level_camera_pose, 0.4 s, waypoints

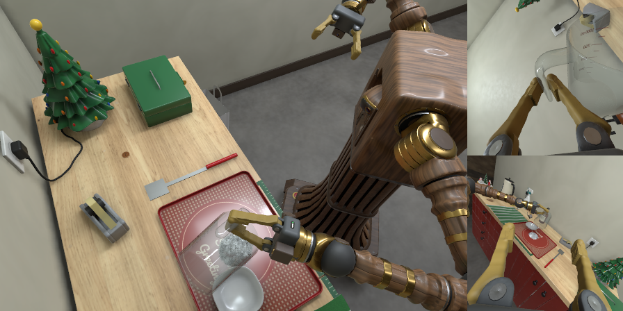R 281 453 672, -42 7 -90, -89 -22 40, 100. L 21 555 225, -95 -11 29, -20 93 -30, 8. Camera 801, 3 82 57, 100 -4 0
R570613418458507410411478540100 L505639306405489529480593470008

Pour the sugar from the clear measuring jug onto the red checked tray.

L493633294404504528506600505000
